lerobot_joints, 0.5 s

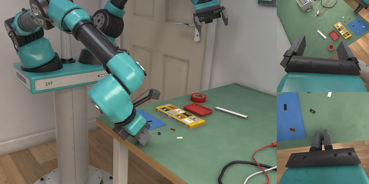R joints -1 69 52 21 61 80, 796 -122 21, -1 61 -79, 100 2 0, 10. L joints 13 15 107 66 23 57, 604 338 299, 76 -39 -52, -58 -77 -27, 94. Camera 1426 -602 442, -76 55 -34, 58 81 3
{"right_j1.pos": -1.4, "right_j2.pos": 68.7, "right_j3.pos": 52.4, "right_j4.pos": 20.6, "right_j5.pos": 60.7, "right_j6.pos": 80.2, "right_grip.pos": 11, "left_j1.pos": 13.1, "left_j2.pos": 14.5, "left_j3.pos": 107.3, "left_j4.pos": 66.1, "left_j5.pos": 23.0, "left_j6.pos": 56.8, "left_grip.pos": 100}

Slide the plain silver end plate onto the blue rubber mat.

{"right_j1.pos": -1.1, "right_j2.pos": 68.7, "right_j3.pos": 52.2, "right_j4.pos": 20.6, "right_j5.pos": 60.9, "right_j6.pos": 80.0, "right_grip.pos": 11, "left_j1.pos": 13.0, "left_j2.pos": 14.6, "left_j3.pos": 107.3, "left_j4.pos": 66.1, "left_j5.pos": 23.0, "left_j6.pos": 56.8, "left_grip.pos": 100}
